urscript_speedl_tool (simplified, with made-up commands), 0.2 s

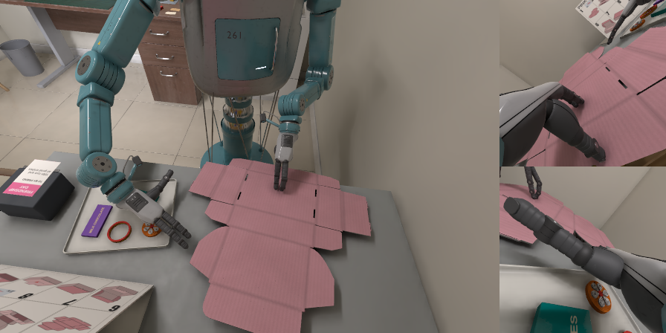R -200 605 278, 24 97 -4, 77 -22 -60, 96, tips 122 1 31, 27 143 97, 5 154 102. L 120 580 443, -3 97 -26, 10 26 96, 93, tips 13 8 124, 21 -98 127, 3 -102 125. Base. Camera 1333, 4 77 63, 100 -5 0

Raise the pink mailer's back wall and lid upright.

right: speedl(in_tool([-0.031, 0.024, 0.068, -0.03, 0.09, -0.12]), a=5)
right: rq_move(0)
right: set_thumb([0.000, 0.000, 0.000])
right: set_index([0.000, 0.000, 0.000])
right: set_middle([0.000, 0.000, 0.000])
left: speedl(in_tool([0.000, 0.000, 0.000, 0.01, -0.01, 0.00]), a=5)
left: rq_move(11)
left: set_thumb([-0.003, -0.015, 0.001])
left: set_index([-0.001, 0.005, 0.003])
left: set_middle([0.000, 0.000, 0.000])
set_base([0.000, 0.000, 0.00])
